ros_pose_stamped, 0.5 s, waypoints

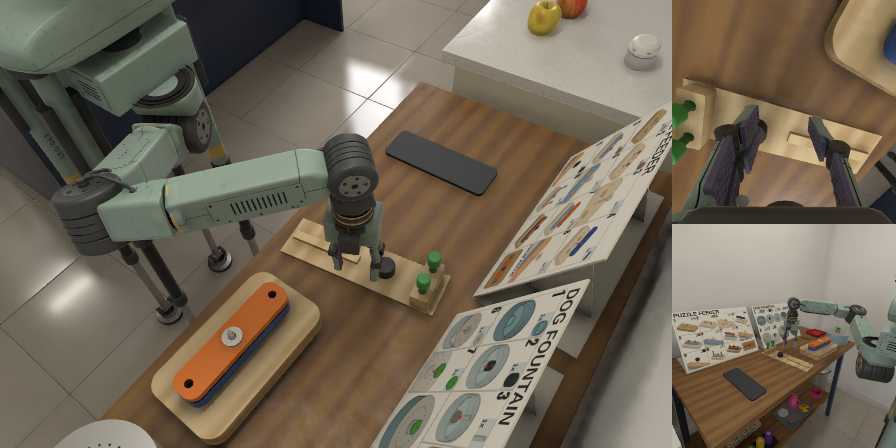R 687 -33 937, -1 1 -100, -90 -43 1, 52. Base. Camera 993 -408 1689, -41 45 -80, 80 59 -8
pose: {position: {x: 0.6875, y: -0.0332, z: 0.9368}, orientation: {x: 0.845, y: -0.535, z: -0.009, w: 0.000}}
gripper: {position: 0.0519}
base: {forward: 0.0000, left: 0.0000, turn_left: 0.000}

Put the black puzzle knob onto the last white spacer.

pose: {position: {x: 0.7100, y: 0.0233, z: 0.9227}, orientation: {x: 0.845, y: -0.535, z: -0.001, w: 0.000}}
base: {forward: -0.0004, left: -0.0004, turn_left: -0.001}
